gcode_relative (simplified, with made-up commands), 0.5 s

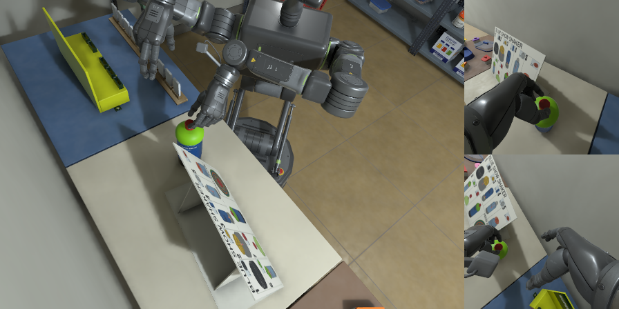R 418 -297 1156, 1 0 -100, 99 -14 1, 96, tips 15 -13 123, 24 106 124, 7 107 126, -10 40 66, -21 39 59. L 456 -202 998, 18 -54 -82, -95 -31 0, 17, tips 15 -24 124, 15 -69 126, 7 -43 74, -10 -40 66, -21 -39 59. Base. Camera 1007 -27 1723, -54 -4 -84, -24 96 11

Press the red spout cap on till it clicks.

T2 G91 G1 X0.5 Y-0.1 Z0.1 A0.0 B0.0 C0.0 S8.5
T2 M100 (thumb) 0.0 -6.7 0.0
T2 M100 (index) 0.9 8.8 0.1
